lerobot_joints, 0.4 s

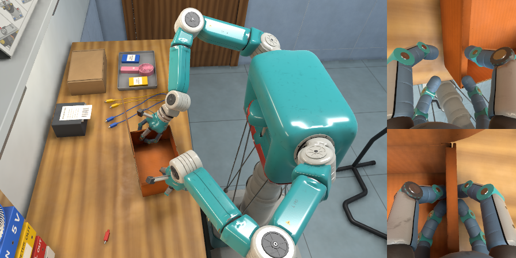R joints 110 34 -110 104 -123 55 59, 542 -54 35, 64 8 -76, -44 -77 -45, 13, tips 0 -14 120, 13 0 121, 0 13 121, -13 0 119. L joints 79 70 -66 116 -81 67 26, 441 183 83, 13 -37 -92, 78 -53 32, 46, tips 0 30 123, 29 0 123, 0 -29 123, -29 0 123. Torso joints 377. Base. Camera 474 725 958, -11 -65 -75, -99 12 3
{"right_j1.pos": 110.4, "right_j2.pos": 33.7, "right_j3.pos": -110.1, "right_j4.pos": 103.8, "right_j5.pos": -123.4, "right_j6.pos": 54.5, "right_j7.pos": 59.0, "right_grip.pos": 10, "right_thumb_x.pos": 0.0, "right_thumb_y.pos": -13.6, "right_thumb_z.pos": 120.2, "right_index_x.pos": 12.9, "right_index_y.pos": 0.0, "right_index_z.pos": 121.3, "right_middle_x.pos": 0.0, "right_middle_y.pos": 12.8, "right_middle_z.pos": 120.6, "right_ring_x.pos": -13.3, "right_ring_y.pos": 0.0, "right_ring_z.pos": 119.0, "left_j1.pos": 78.7, "left_j2.pos": 69.6, "left_j3.pos": -66.4, "left_j4.pos": 116.1, "left_j5.pos": -81.1, "left_j6.pos": 66.9, "left_j7.pos": 26.3, "left_grip.pos": 36, "left_thumb_x.pos": 0.0, "left_thumb_y.pos": 29.7, "left_thumb_z.pos": 123.3, "left_index_x.pos": 29.5, "left_index_y.pos": 0.0, "left_index_z.pos": 123.0, "left_middle_x.pos": 0.0, "left_middle_y.pos": -29.5, "left_middle_z.pos": 123.1, "left_ring_x.pos": -28.8, "left_ring_y.pos": 0.0, "left_ring_z.pos": 123.2, "t1.pos": 377.1, "forward.pos": 0.0, "left.pos": 0.0, "turn_left.pos": 0.0}

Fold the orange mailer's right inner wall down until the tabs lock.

{"right_j1.pos": 107.7, "right_j2.pos": 33.6, "right_j3.pos": -110.9, "right_j4.pos": 103.9, "right_j5.pos": -128.5, "right_j6.pos": 51.9, "right_j7.pos": 60.5, "right_grip.pos": 0, "right_thumb_x.pos": 0.0, "right_thumb_y.pos": -10.9, "right_thumb_z.pos": 118.8, "right_index_x.pos": 2.7, "right_index_y.pos": 0.5, "right_index_z.pos": 116.1, "right_middle_x.pos": 0.0, "right_middle_y.pos": 4.3, "right_middle_z.pos": 117.0, "right_ring_x.pos": -10.4, "right_ring_y.pos": 0.0, "right_ring_z.pos": 117.7, "left_j1.pos": 78.3, "left_j2.pos": 68.4, "left_j3.pos": -68.0, "left_j4.pos": 116.0, "left_j5.pos": -83.6, "left_j6.pos": 67.2, "left_j7.pos": 27.0, "left_grip.pos": 36, "left_thumb_x.pos": 0.0, "left_thumb_y.pos": 29.7, "left_thumb_z.pos": 123.3, "left_index_x.pos": 30.1, "left_index_y.pos": 0.0, "left_index_z.pos": 122.9, "left_middle_x.pos": 0.0, "left_middle_y.pos": -30.0, "left_middle_z.pos": 123.0, "left_ring_x.pos": -37.6, "left_ring_y.pos": 0.0, "left_ring_z.pos": 127.4, "t1.pos": 375.2, "forward.pos": 0.1, "left.pos": 0.0, "turn_left.pos": 0.0}
